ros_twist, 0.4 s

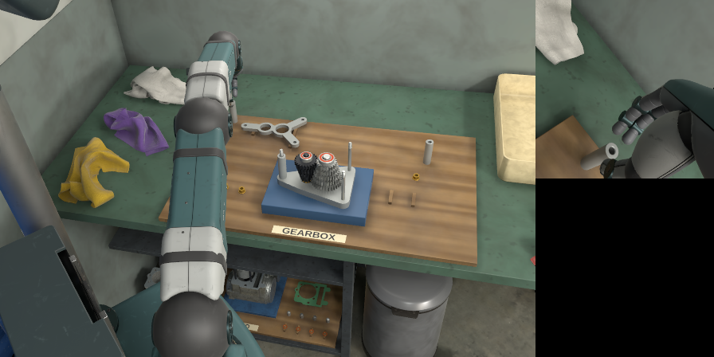R 498 651 91, 0 0 -100, 57 82 0, 28, tips 15 25 124, 24 69 125, 7 68 125. Base. Camera -69 -478 930, 37 64 -67, 83 -55 -7

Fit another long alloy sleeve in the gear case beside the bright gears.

twist: {linear: {x: 0.003, y: 0.001, z: -0.055}, angular: {x: 0.00, y: 0.00, z: 0.00}}
gripper: {position: 0.012}
thumb: {thumb_x: -0.001, thumb_y: 0.005, thumb_z: 0.000}
index: {index_x: 0.000, index_y: -0.011, index_z: 0.000}
middle: {middle_x: 0.000, middle_y: -0.006, middle_z: 0.001}
cmd_vel: {linear: {x: 0.000, y: 0.000}, angular: {z: 0.000}}
